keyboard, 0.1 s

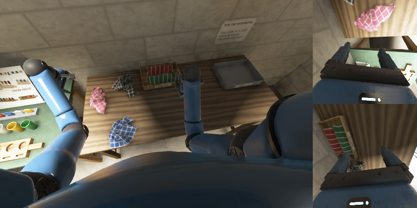R 138 616 447, -6 94 33, 17 34 -93, 93. L -516 585 452, -7 94 34, -17 32 -93, 83. Base. Camera 885, 0 88 48, 100 0 0

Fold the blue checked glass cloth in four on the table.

R> a2 f1 s1 L> d1 f1 s2
